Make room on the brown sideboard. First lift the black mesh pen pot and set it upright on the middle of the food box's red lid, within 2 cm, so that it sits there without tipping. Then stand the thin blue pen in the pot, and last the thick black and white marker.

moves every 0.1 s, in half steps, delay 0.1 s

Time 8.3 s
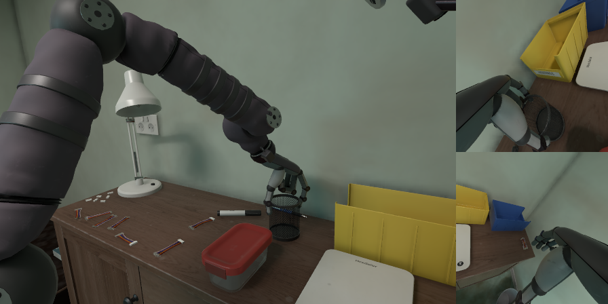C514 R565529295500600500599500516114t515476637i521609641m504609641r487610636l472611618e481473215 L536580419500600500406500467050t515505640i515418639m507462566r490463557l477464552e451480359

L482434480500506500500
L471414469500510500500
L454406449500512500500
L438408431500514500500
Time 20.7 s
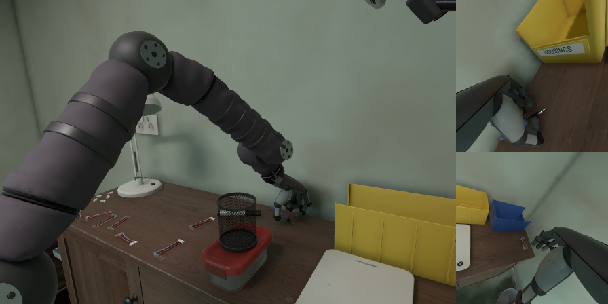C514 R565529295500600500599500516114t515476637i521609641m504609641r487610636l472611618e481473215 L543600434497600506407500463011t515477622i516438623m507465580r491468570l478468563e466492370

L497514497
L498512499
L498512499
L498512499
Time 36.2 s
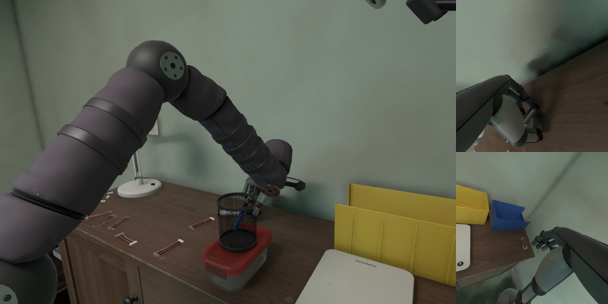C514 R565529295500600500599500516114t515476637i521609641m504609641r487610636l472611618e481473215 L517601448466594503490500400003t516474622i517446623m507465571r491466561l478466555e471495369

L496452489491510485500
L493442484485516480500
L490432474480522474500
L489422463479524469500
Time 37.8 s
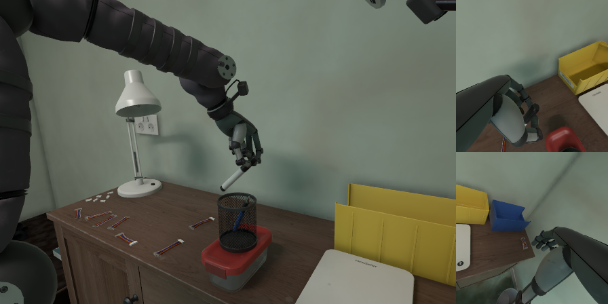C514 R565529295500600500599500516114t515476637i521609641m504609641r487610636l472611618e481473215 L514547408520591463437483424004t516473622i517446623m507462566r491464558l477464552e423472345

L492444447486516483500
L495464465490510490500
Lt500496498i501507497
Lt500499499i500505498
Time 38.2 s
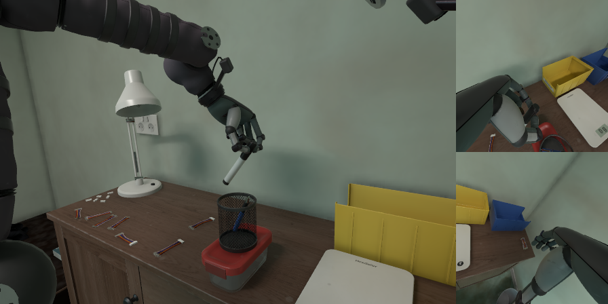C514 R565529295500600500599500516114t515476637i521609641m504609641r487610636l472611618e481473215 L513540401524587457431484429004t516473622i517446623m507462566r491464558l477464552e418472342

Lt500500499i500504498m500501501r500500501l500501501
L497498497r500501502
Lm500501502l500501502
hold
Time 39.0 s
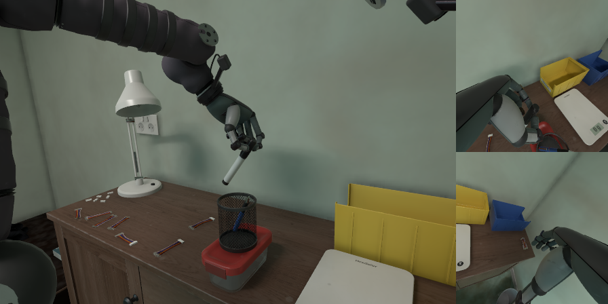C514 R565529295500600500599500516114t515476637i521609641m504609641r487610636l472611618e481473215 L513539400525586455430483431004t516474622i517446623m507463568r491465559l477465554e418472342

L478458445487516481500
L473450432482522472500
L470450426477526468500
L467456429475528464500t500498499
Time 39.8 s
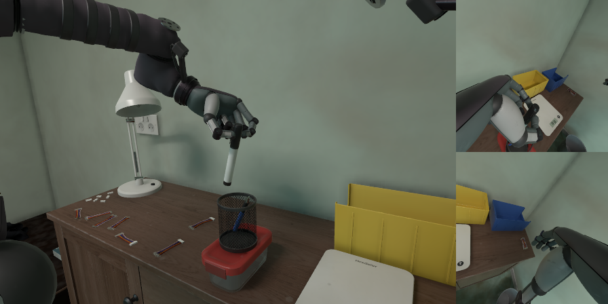C514 R565529295500600500599500516114t515476637i521609641m504609641r487610636l472611618e481473215 L505528380534563431412496453004t517473622i517446623m507463567r491464559l477465553e404476341

L486550486490514484500t500498499i501505498r500500499
L488574493493508489500t500500499i501504498
L488588498t499500499m500501501r500501501l500501501
L487596500t499499499
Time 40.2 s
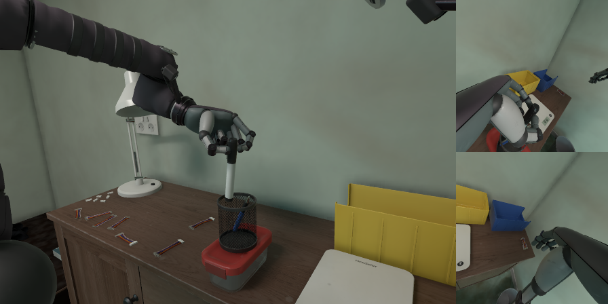C514 R565529295500600500599500516114t515476637i521609641m504609641r487610636l472611618e481473215 L503538379534557425409500459005t516474621i517446623m507463566r491464558l477465553e407476346

L489594501t500497499i501505498
L490580500i501506497m500499500r500500499l500500499
L493564499i501505498
L496542499t500500499i500502499m500500499r500499500l500499500
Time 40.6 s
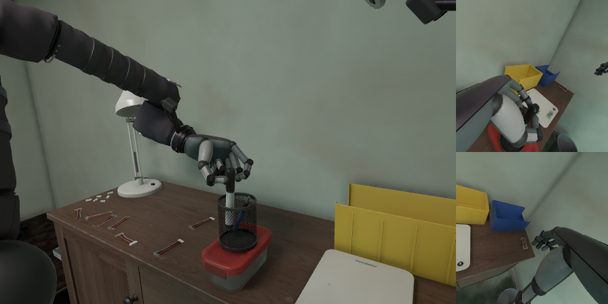C514 R565529295500600500599500516114t515476637i521609641m504609641r487610636l472611618e481473215 L502552379534557425409500459004t516473622i517446623m507463567r491464558l477465552e413476350

L497526497t500502500i500499500m500501500r500500501l500500501
Lt499504500i500497500
Lt499506501i500495500
L498500499t498510500i498489499m500501506r500502505l501502504
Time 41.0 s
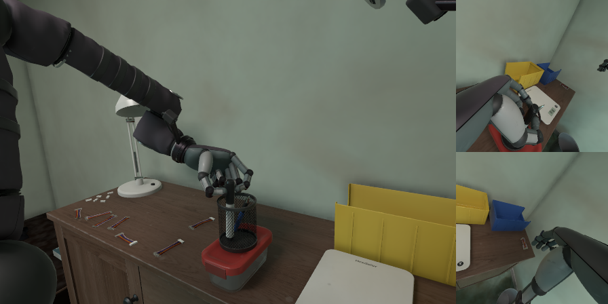C514 R565529295500600500599500516114t515476637i521609641m504609641r487610636l472611618e481473215 L502555379534557425409500459010t516477622i517442623m507463567r491464559l477465553e416476351

Lt499505500m500501507r500502507l501502505
Li499495500m500500508r500501507l500501506
Lm500500507r500501506l500501505
hold
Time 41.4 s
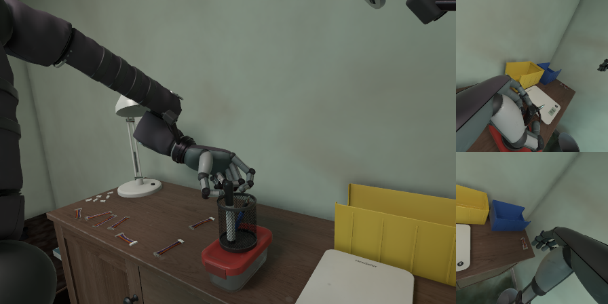C514 R565529295500600500599500516114t515476637i521609641m504609641r487610636l472611618e481473215 L502555379534557425409500459019t515483622i515434623m507464577r491467568l477467560e416475351

Lm500501503r500501502l500501502
hold
hold
hold
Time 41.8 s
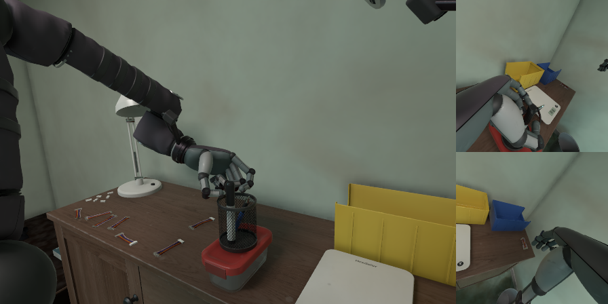C514 R565529295500600500599500516114t515476637i521609641m504609641r487610636l472611618e481473215 L502555379534557425409500459018t515483622i515434623m507465580r491468570l477468562e416475351

L497490500
L495480506
L490460515
L485442521t500503500i499494500
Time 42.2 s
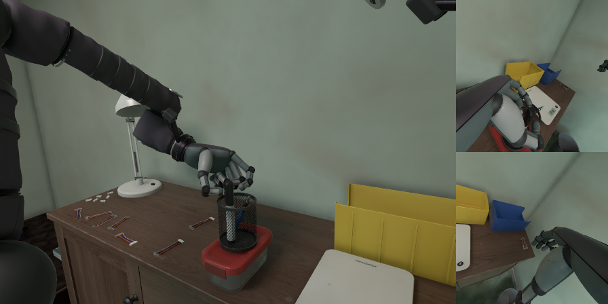C514 R565529295500600500599500516114t515476637i521609641m504609641r487610636l472611618e481473215 L501553380534557425409500459018t515483622i515434623m507465580r491468570l477468562e415476350

L480420525t500512508i500486511
L476404527t499514512
L473392524t497510510i500491509
L472386521t498503504i500497503
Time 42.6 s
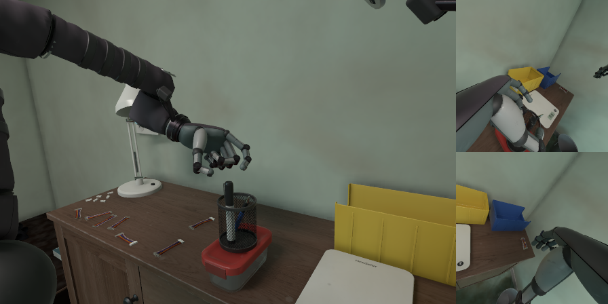C514 R565529295500600500599500516114t515476637i521609641m504609641r487610636l472611618e481473215 L498539385534557426409500458039t513496633i515419634m507465580r491468570l477468562e409476347

L473392517t499501501
L476402514t501501501
L480426509t502501500
L485446506t502501500
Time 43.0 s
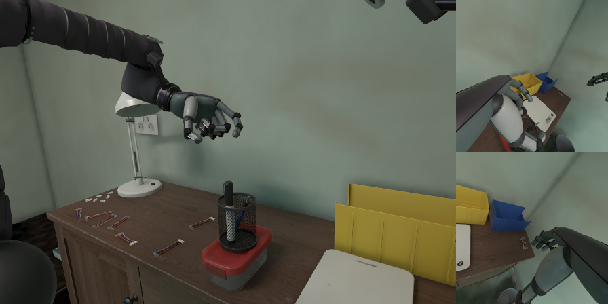C514 R565529295500600500599500516114t515476637i521609641m504609641r487610636l472611618e481473215 L494523388534557426409500458041t513498635i515418635m507465580r491468570l477468562e404476345

L492470501
hold
L497494497
hold
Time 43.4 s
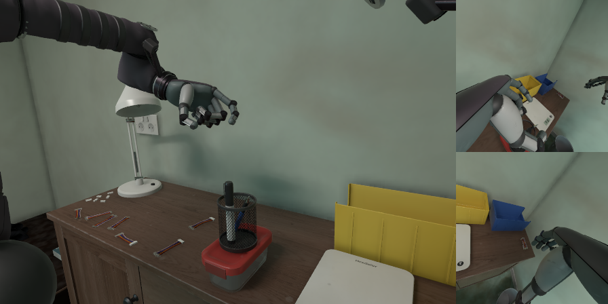C514 R565529295500600500599500516114t515476637i521609641m504609641r487610636l472611618e481473215 L493520388534557425409500459041t515498634i515418635m507465580r491468570l477468562e404477344

hold
hold
hold
hold
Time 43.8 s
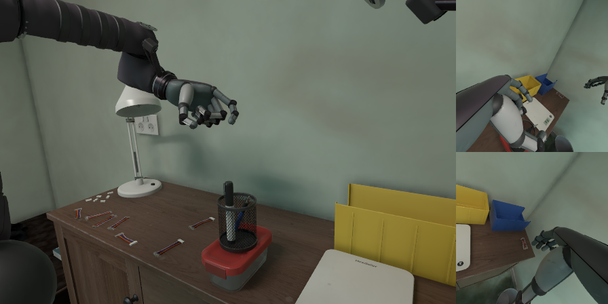C514 R565529295500600500599500516114t515476637i521609641m504609641r487610636l472611618e481473215 L493520388534557425409500459041t515498634i515418635m507465580r491468570l477468562e404477344

hold
hold
hold
hold
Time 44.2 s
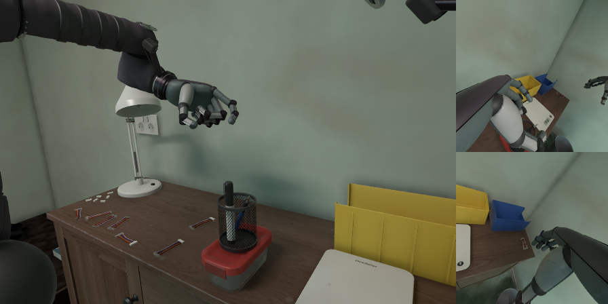C514 R565529295500600500599500516114t515476637i521609641m504609641r487610636l472611618e481473215 L493520388534557425409500459041t515498634i515418635m507465580r491468570l477468562e404477344

done
